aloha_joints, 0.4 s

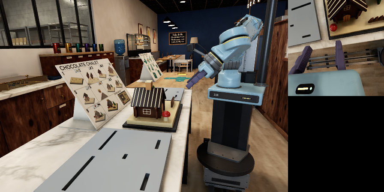R joints -24 60 -31 52 -40 74 -115, 775 8 1005, 26 -66 -70, -94 -35 -1, 60. Torso joints 505. Base. Camera 1379 256 1132, -76 -59 -27, -60 80 -5
[-0.411, 1.039, -0.548, 0.910, -0.705, 1.294, -2.002, 0.83, 0.505, 0.000, 0.000, 0.000]

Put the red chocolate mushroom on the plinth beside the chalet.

[-0.415, 1.033, -0.549, 0.910, -0.708, 1.304, -2.007, 0.83, 0.505, 0.000, 0.000, 0.000]
